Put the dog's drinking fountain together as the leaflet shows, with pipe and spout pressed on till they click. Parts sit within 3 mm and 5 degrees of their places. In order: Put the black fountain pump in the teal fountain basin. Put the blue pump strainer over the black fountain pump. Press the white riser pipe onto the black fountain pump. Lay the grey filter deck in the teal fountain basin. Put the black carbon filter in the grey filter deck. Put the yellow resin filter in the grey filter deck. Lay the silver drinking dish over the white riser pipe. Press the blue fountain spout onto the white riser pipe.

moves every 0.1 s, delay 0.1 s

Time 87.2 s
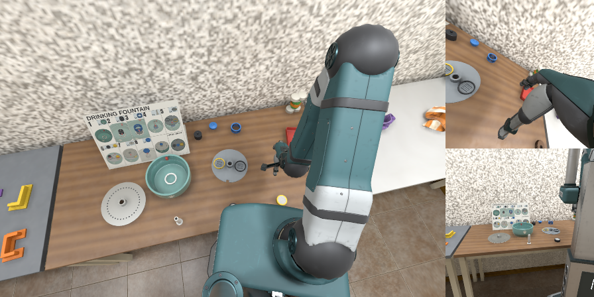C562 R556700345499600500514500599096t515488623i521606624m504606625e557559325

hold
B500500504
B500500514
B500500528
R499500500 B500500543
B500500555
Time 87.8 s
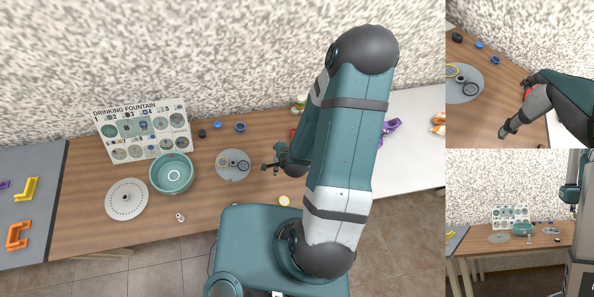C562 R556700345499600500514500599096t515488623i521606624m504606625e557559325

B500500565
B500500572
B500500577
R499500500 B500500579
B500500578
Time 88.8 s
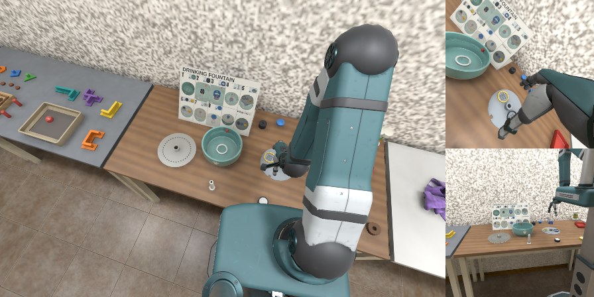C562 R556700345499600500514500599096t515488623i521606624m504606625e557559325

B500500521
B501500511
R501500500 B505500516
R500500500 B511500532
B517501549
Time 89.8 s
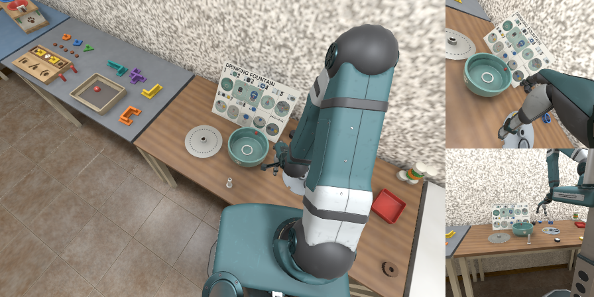C562 R556700345499600500514500599096t515488623i521606624m504606625e557559325

hold
hold
R500500500
hold
hold
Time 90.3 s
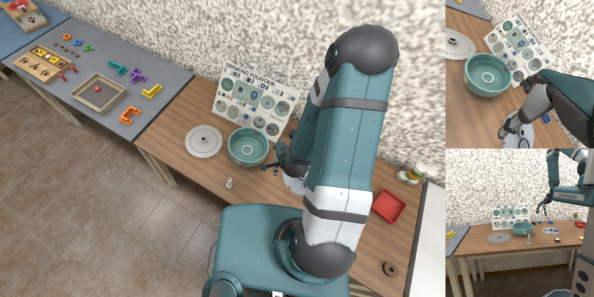C562 R556700345499600500514500599096t515488623i521606624m504606625e557559325

R506503508500501500500t500509501i500491501m500491500
R512506518500503500500t500512501i500488501m500488500
R521510530500505500500t500513501i500487501m500488500
R527513538500506500500t500506501i500498500m500499500
R531514543500506500500t501525500i500485501m500492500
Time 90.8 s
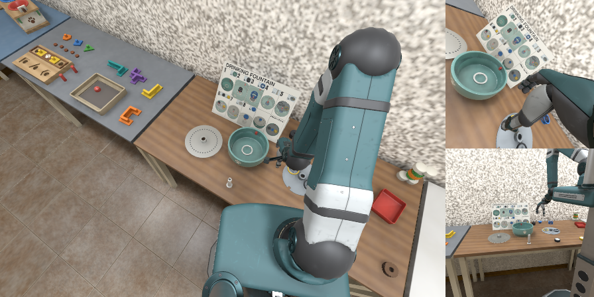C562 R563704356499600500520500598077t515501625i521592626m504594625e562563327

R532515545500506500500t500508500i500496500m500497500
R533515546500505499500t501526497i499483499m500489499
R534515546501504499500t499489499i500505499m500499500
R533514546501504499500m500501500
R533515546501504500500
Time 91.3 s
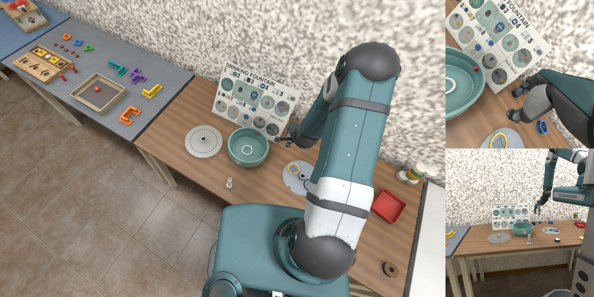C562 R579712379499600500528500596062t515511625i521586626m504589625e570573331

R533517545500504500500i500504500
R533520544500503499500
R531525542501502499500
R527530538501502499500
R521535529501502500500
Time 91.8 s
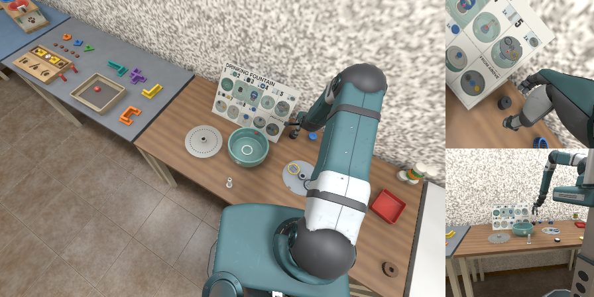C562 R595723401500600499533501594072t514504624i521590626m504590625e576591337

R514536520
R508529510
R503519504
R501509500
hold
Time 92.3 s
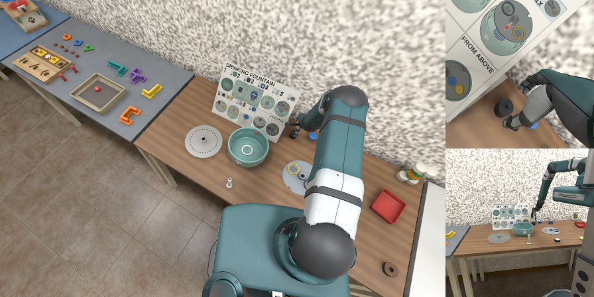C562 R599736407500600500534500594072t514504624i521590626m504590625e578606339

R500500500
R500500500500500500500
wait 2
R501507501t501506500i500496500m500495500
R502515501
R502523501m500495500
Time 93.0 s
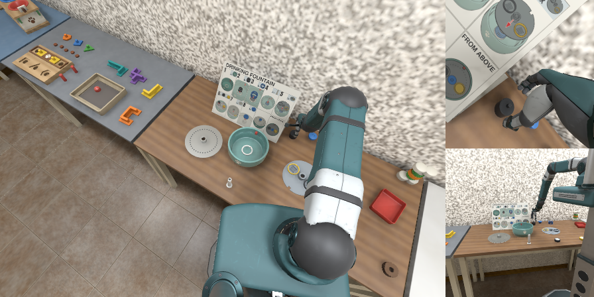C562 R599738407500600500534500594067t515506624i521588626m504588625e578609339

R501526501t500505500i500496500m500495500
R500524500t500505500i500496500m500495500
R500517499i500496500m500495500
R500508500t500504500i500496500m500495500
Rt500504500i500495500m500495500
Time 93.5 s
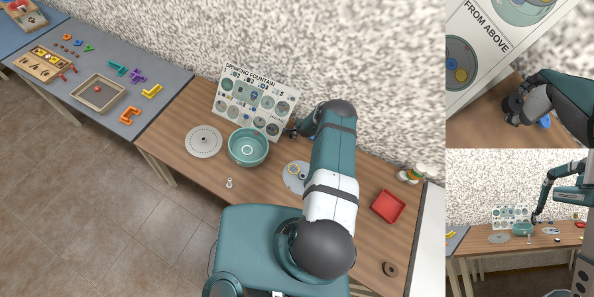C562 R600748407500600500534500594053t515513624i521583626m504580625e578619339

R500500500t500504500m500495500
Rt500504500i500495500m500495500
Rt500504500i500495500m500495500
Ri500494500m500495500
Rt499500500i500494500m500495500
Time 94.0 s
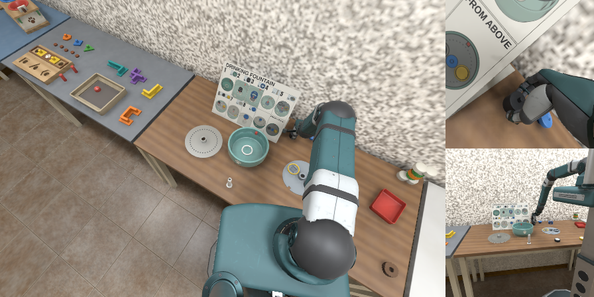C562 R600749408500600500534500594041t516518624i521575626m504573625e578619339

Ri500499500m500499500
Rt500510499i500495499m500498499
Rt502520496i500490497m500496498
Rt503526494i500486496m500493497
Rt502520495i500488497m500493498
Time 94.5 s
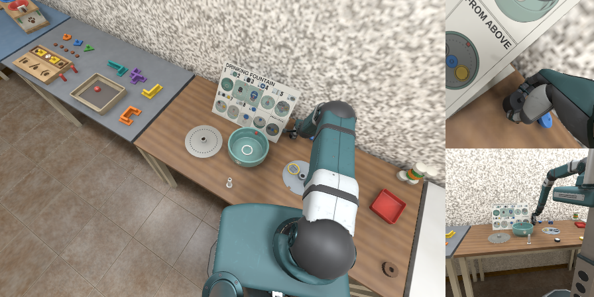C562 R599749407500600500534500594037t515520624i521573625m504571625e578619339

R500498500t501515497i499490498m500495499
R500489500i499490498
R499478498
R493466490
R486460480500499500500
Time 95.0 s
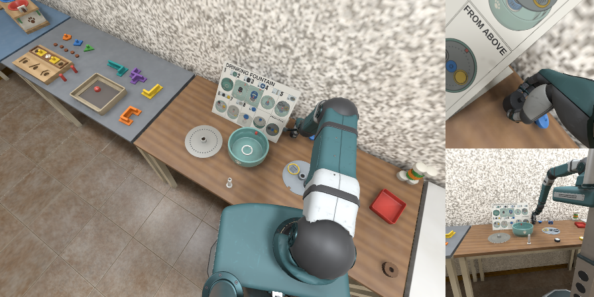C562 R599743407500600500534500594037t515520624i521573625m504571625e578610339

R479463469500498500500t502518496i500488497m501494498
R473471460500497500500t502520495i500487497m501493498
R468479455500497500500t502522495i499485497
R466485454499497500500
R464489455499496501500
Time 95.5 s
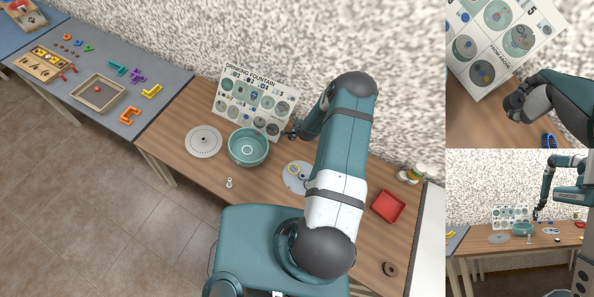C562 R587727389501600501531499595037t515520624i521573625m504571625e573589337

R462490459499495500500t502522494
R461491471499493500500
R459493485499491500500
R454494500500489500500
R448495510500488500500
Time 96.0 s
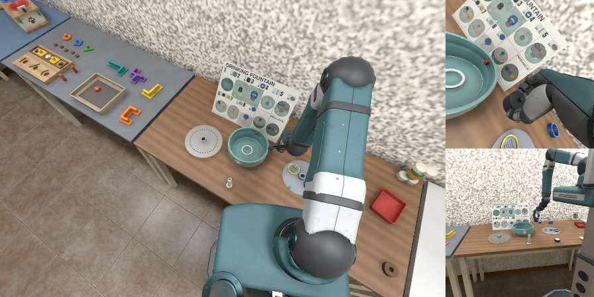C562 R568723374501600500519499598036t515521624i521573626m504571625e563582337

R443499515500487501500
R442505515499486501500
R445515514500487500500
R452524512500489500500
R465533508500493501500
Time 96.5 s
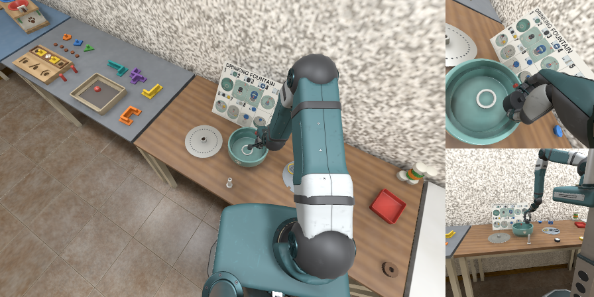C562 R541726381500600500496500600036t515521624i521573626m504571625e545588340

R478536505500496501500
R490530502
R496520501501499500500
R499509500
hold
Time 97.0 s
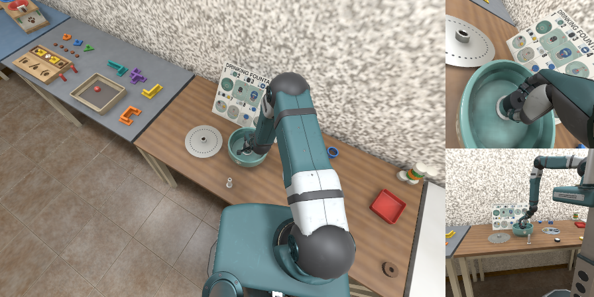C562 R533740383500600500490500600036t515521624i521573626m504571625e540600343

hold
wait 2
R500501500
R501503500
R502505500499501500500
R503506500
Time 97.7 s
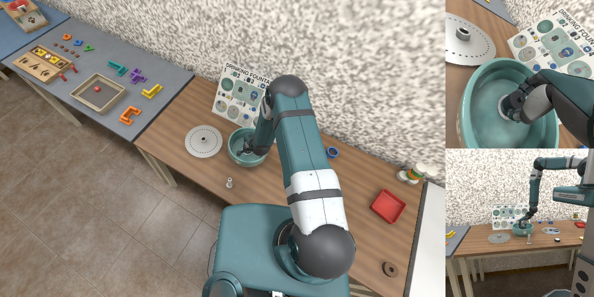C562 R533741383500600500491500600036t515521624i521573626m504571625e541601343

R502506500
R501505500
R501505500
R501505500
R501506500
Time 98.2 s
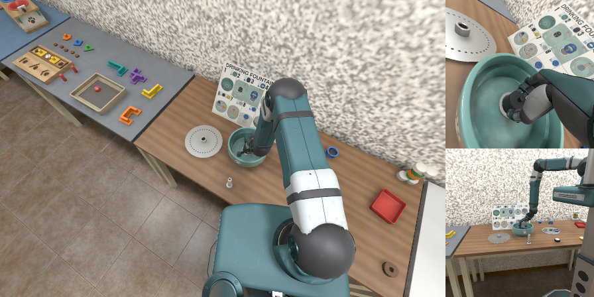C562 R534745383500600500491500600036t515521624i521573626m504571625e541604343

R500505500
R500503500
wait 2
R500501500t502514497i500490498m500495498
Rt500503500i500498500m500499500
Rt500499500i500502500m500502500
R500499500t500497500i500504500m500504500
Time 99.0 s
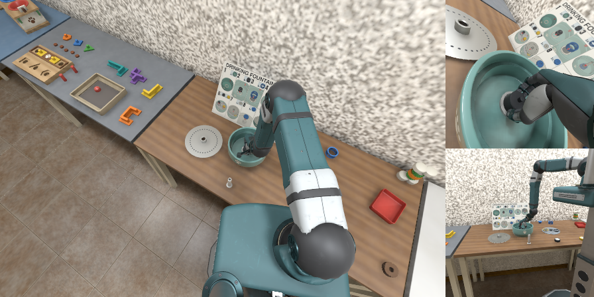C562 R534746383500600500491500600039t515519624i521574626m504572625e541606344

R500491500t500494500i500507500m500508500
R501479500t500481500i500519500m500520500
R507466500500501500500t500479500i500521500m500522500
R515459500500503500500t500484500i500515499m500516500
R528460500499507500500t500493500
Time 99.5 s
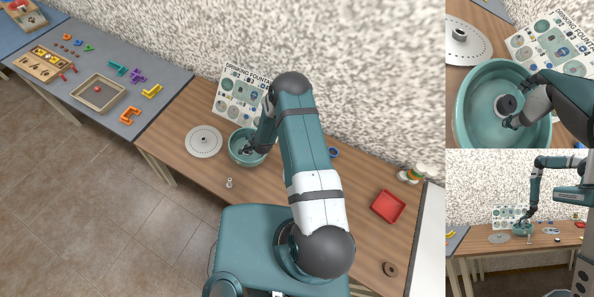C562 R537734383500600500493500600083t515498624i521596626m504595625e543594342

R540466499499509500500
R550477498499511500500
R556486498500513500500
R558493498500513500500
R559498498500513500500
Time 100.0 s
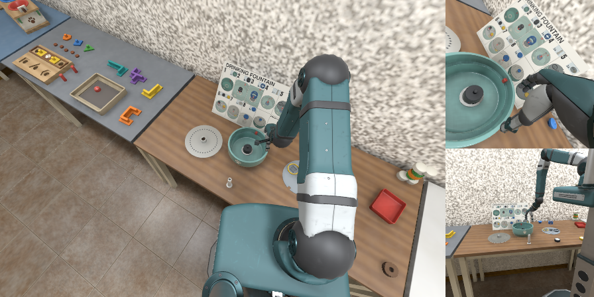C562 R561723382500600500513501599086t515496625i521597625m504597626e559583338

R560501499500513500500
R560504498500513500500
R560504498500512499500
R560504497500512499500
R560504498500512499500
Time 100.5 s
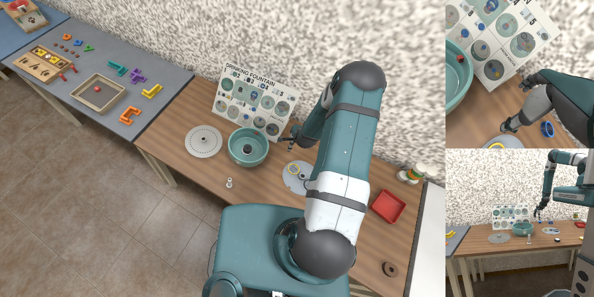C562 R590724382500600500535501594086t515496625i521597625m504597626e577585335

R559504497500512500500
R559504497500511500500
R559504497500510499500
R559504497500510499500
R559505497500510500500
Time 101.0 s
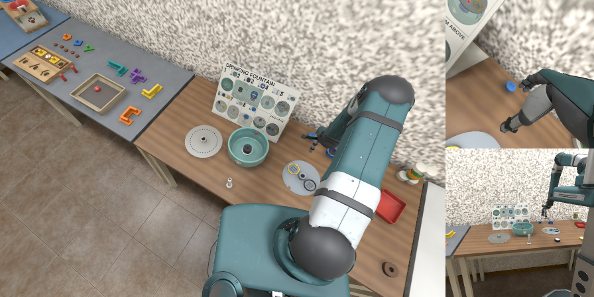C562 R620726381500600499553501585086t515496625i521597625m504597626e592591329

R558507497500510500500
R556512497500509499500
R546518498501507499500
R534523498500505499500
R519522498
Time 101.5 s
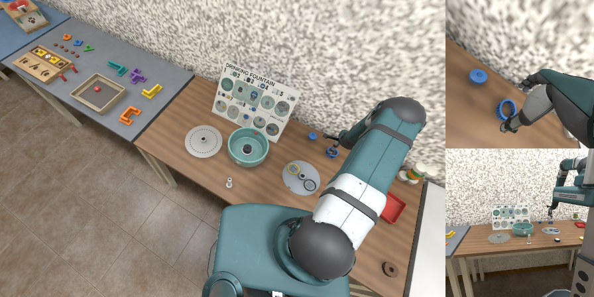C562 R644734380499600499564501577086t515496625i521597625m504597625e603603324

R508517499
R502509499
hold
hold
hold
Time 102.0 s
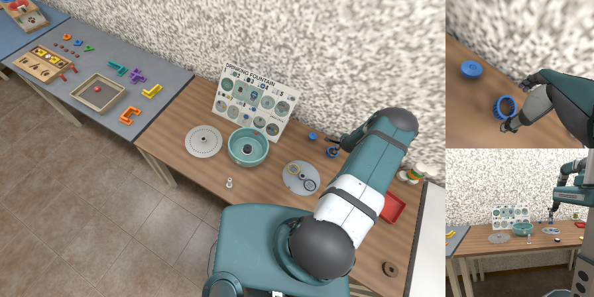C562 R646738380500600499564501577086t515496625i521597625m504597626e604608324

hold
R500506500t500504500i500494500m500495500
R501513500501501500500
R501520500t500504500i500494500
R500524499t500504500i500494500m500495500
R500521499t500504500i500494500m500495500
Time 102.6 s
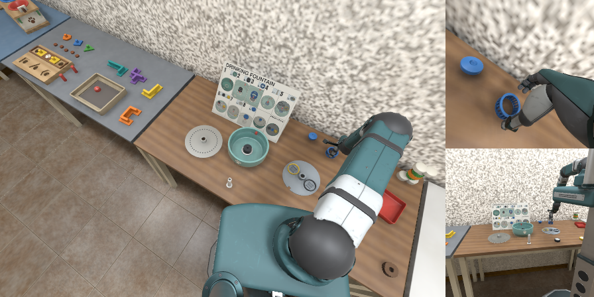C562 R647746380500600500565500576075t516501625i521590625m504592626e604615324

R500514500t500504500i500494500m500495500
R500507500t500504500i500494500m500495500
Rt500504500i500494501m500495500
Rt500504500i500495500m500495500
Rt500504500i500495500m500495500
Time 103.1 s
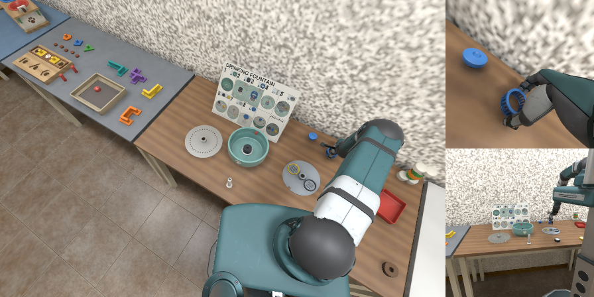C562 R646750380500600500565500576060t516507625i521581626m504584626e604619324

Rt500504500i500495500m500495500
Rt500504500i500495500m500495500
Rt500499500i499500500m500495500
Ri500501500m500495500
Rm500495500
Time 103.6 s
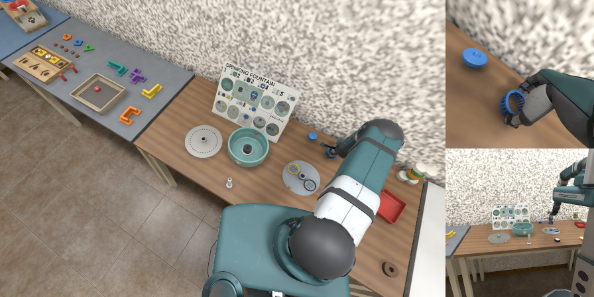C562 R647749380500600500565500576054t515508625i521578626m504576626e604619324

Rm500498500
Rt500508499i500495499m500499499
Rt500515499i500491499m500497499
Rt500519498i500489498m500495498
Rm500494498
R500498500t501518498i499487498m500491498
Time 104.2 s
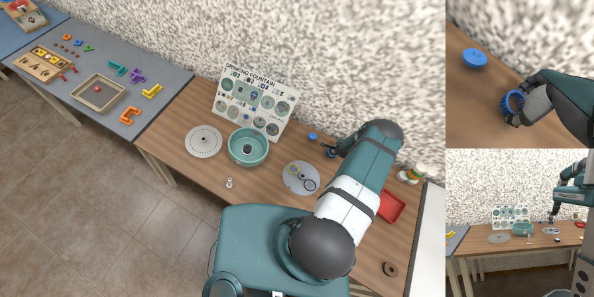C562 R647749380500600500565500576050t515511624i522576625m504575625e604619324

R500490500
R498479500i499488498
R488468501500498500500
R477462501500496500500
R463465502500494500500
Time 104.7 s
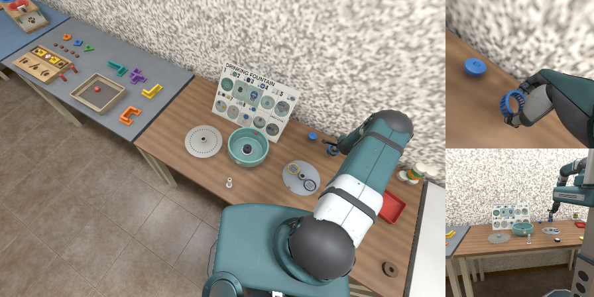C562 R642738380500600500563500578050t515510624i521576625m504574625e602606325

R452473502500493500500
R446482503500491500500
R443488503499490500500
R442492503499490501500
R441493503500490501500
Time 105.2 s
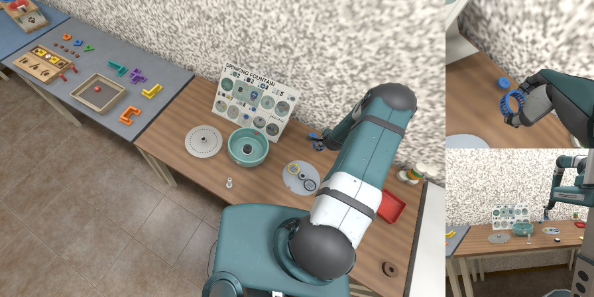C562 R616728381501600500550499587050t515510624i521576625m504574625e591592330

R441493504500489501500
R441493504500489500500
R441493504500488500500
R441494503500488500500
R441493503500488501500
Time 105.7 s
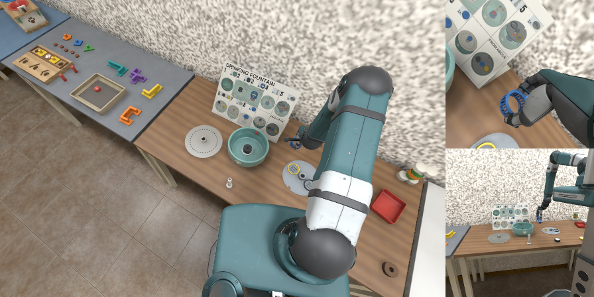C562 R587725382501600501532499595050t515510624i521576625m504574625e575586336

R440494503499488501500
R440493504500487500500
R440494503500487500500
R440495503500487500500
R441499503500487500500
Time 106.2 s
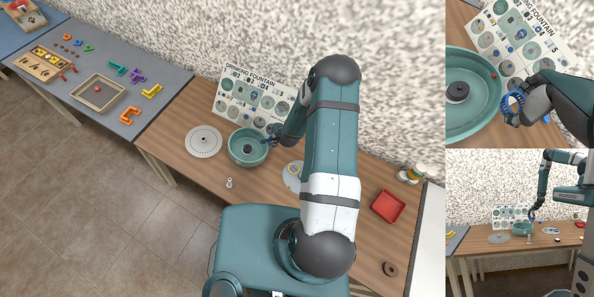C562 R557722383500600500509500600050t515510624i521576625m504574625e557582338

R443506503500487500500
R447514502500489501500
R460523501500492501500
R474529501500495500500
R487526500500497500500
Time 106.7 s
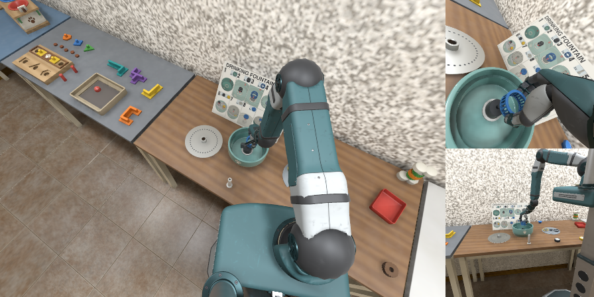C562 R535730384500600500492500600050t515510624i521576625m504574625e543590341

R494518500
R498508500
hold
R500500500
hold
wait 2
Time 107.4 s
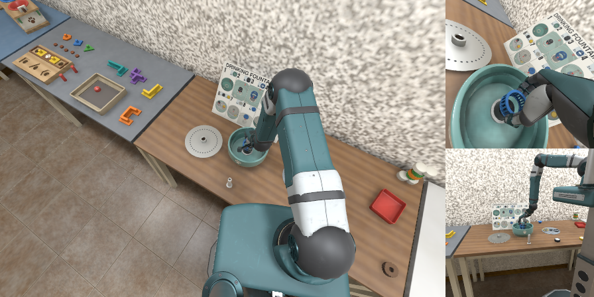C562 R534735384500600500491500600050t515510624i521576625m504574625e541595342

R501503500
R501507500499500500500
R501510499
R501510499
R501510500t502519498m501493498
R500511500
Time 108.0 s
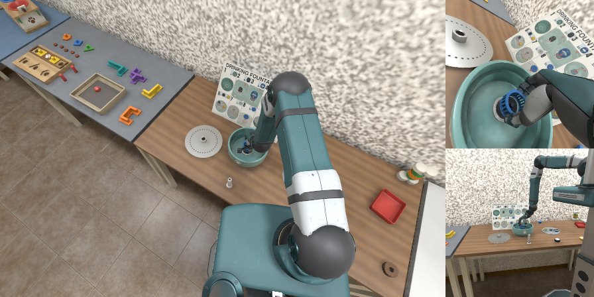C562 R534739384500600500491500600050t515510624i521576625m504574625e541599343

R500512500
R500511501
R500509500
R500507500
hold
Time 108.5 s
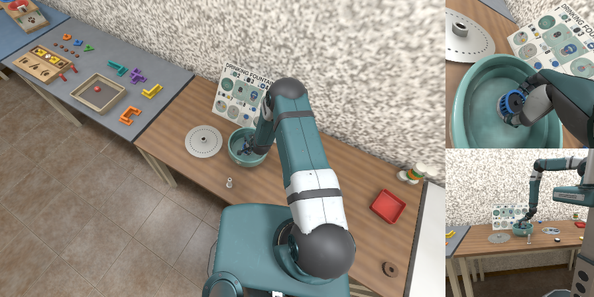C562 R534744384500600500491500600050t516510624i521575625m504574625e541604344

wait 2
Rt501515499i499491499m500495499
R500501500t500505500i500497500m500498500
Rt500499500i500501500m500501500
R500499500t500497500i500503500m500503500
R500491499t500495500i500505500m500505500
R500480498t500492500i500512500m500515500
R497467492500499500500t500496500i500510500m500512500
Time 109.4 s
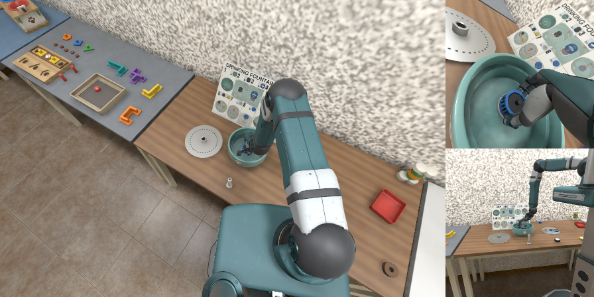C562 R534742384500600500491500600059t516505624i521580625m504578625e541601343

R492460484500498500500t499501500i500506500m500507500
R485462472500496500500
R479470461500494500500
R476479454500493500500
R474485451500492500500t500501500
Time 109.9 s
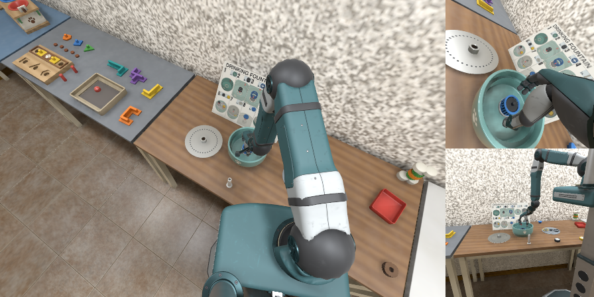C562 R527725371500600500484500599068t515505624i521588625m504588625e535583338

R473489450499490500500
R473492450499489500500
R473496450500489500500
R473500451500489501500
R478509459499490501500
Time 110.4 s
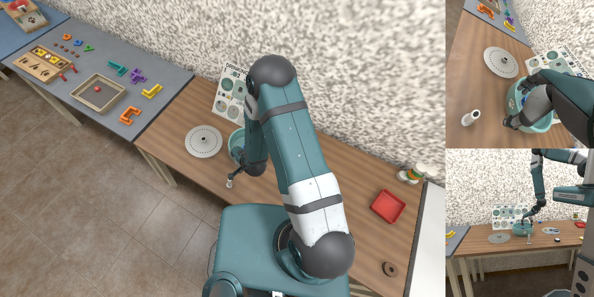C562 R515720346500600501467499594068t515505624i521588625m504588625e521581334

R483517470499492500500
R490519483499495500500
R495515492
R498508498
hold
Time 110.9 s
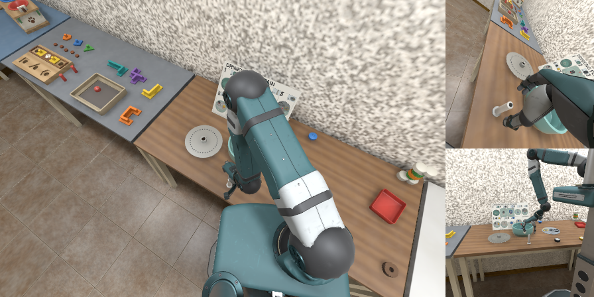C562 R509728335500600500458500591068t515505624i521588625m504588625e514591333

hold
R500500500
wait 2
R501507502501500500500t500505500i500495500m500495500
R502515504
R502527503i500495500m500495500
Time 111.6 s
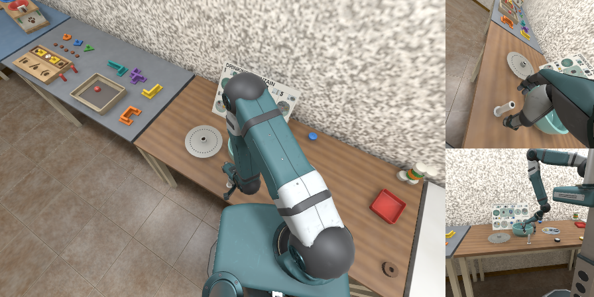C562 R509730335500600500458500591063t515507624i521586625m504586626e514594335

R501534502t500504500i500495500m500495500
R501538501t500504500i500495500m500495500
R501535501t500504500i500495500m500495500
R501527500t500504500i500495500m500495500
R500518500t500504500i500495500m500494500
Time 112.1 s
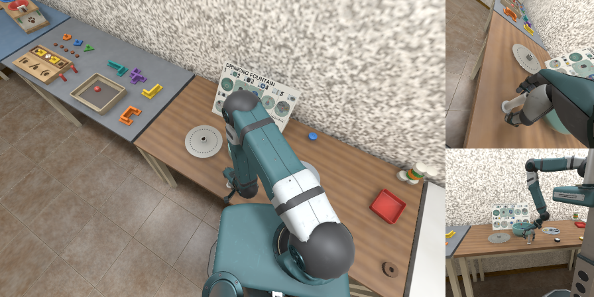C562 R509747336500600500458500591050t515513624i521578625m504578626e513611337

R500509500t500504500i500495500m500495500
Rt500504500i500495500m500494500
Rt500504500i500495500m500494500
Rt500504500i500495500m500494500
Rt500505500i500495500m500494500
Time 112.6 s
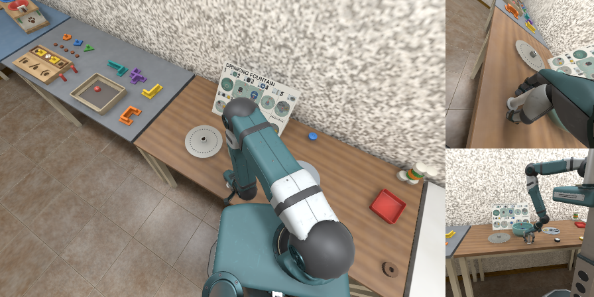C562 R509750336500600501458500591036t515519624i521570626m504569626e513614337

Rt500505500i500495500m500494500
Rt500505500i500494500m500494500
Rt500505500i500494500m500494500
Rt500505500i500494500m500494500
Rt500505500i500494500m500494500
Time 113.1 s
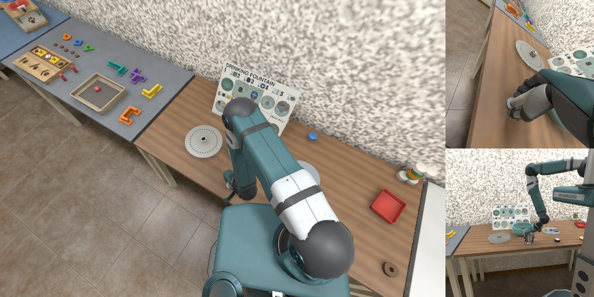C562 R509750336500600501458500591020t515526625i521562626m504560626e513614337

Rt500505500i500494500m500494500
Rt500506500i500494500m500494500
Rt500504499i500497499m500499499
Rt501509497i499494497m500499498
Rt501515495i499491496m500497497
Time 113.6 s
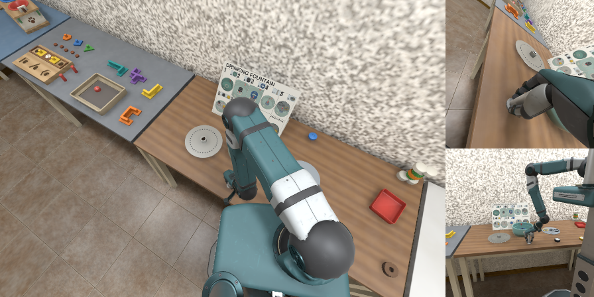C562 R509750336500600501458500591011t515529625i521557626m504554626e513614337

Ri499490496
Rt501515496i499489496m500495498
Rt502514496
R500498500
R500490500
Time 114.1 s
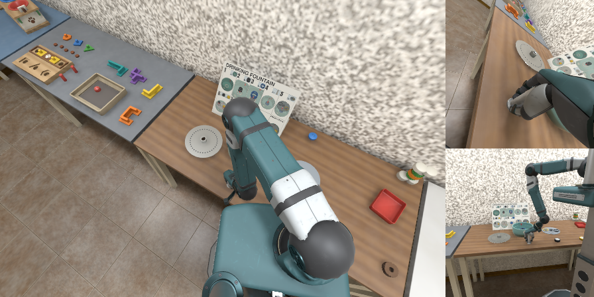C562 R509750336500600501458500591009t515531624i521557626m503553625e513613337

R501479501500501500500
R503465506500502500500
R507455512500504500500
R512454523500507501500
R518460533499510501500
